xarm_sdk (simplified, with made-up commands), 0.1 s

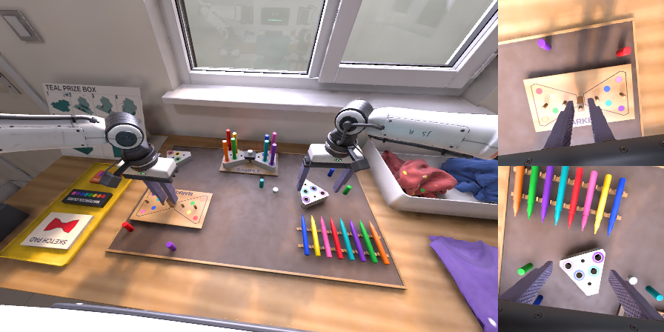R 496 -190 75, 0 0 -100, -5 100 0, 111. L 411 292 67, 0 0 -100, 3 100 0, 28. Base. Camera 149 8 528, 68 6 -73, 9 -100 0
right.set_servo_cartesian([496.0, -189.9, 74.7, 179.9, 0.0, -177.1])
right.set_gripper_position(737)
left.set_servo_cartesian([411.0, 292.2, 66.9, -179.9, -0.3, 178.0])
left.set_gripper_position(183)
base.move(0.0, 0.0, 0.0)

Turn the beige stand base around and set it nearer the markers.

right.set_servo_cartesian([495.8, -189.9, 75.0, 179.9, 0.0, -177.2])
left.set_servo_cartesian([411.2, 291.9, 57.4, -179.8, -0.1, 178.0])
base.move(-0.1, 0.0, 0.0)
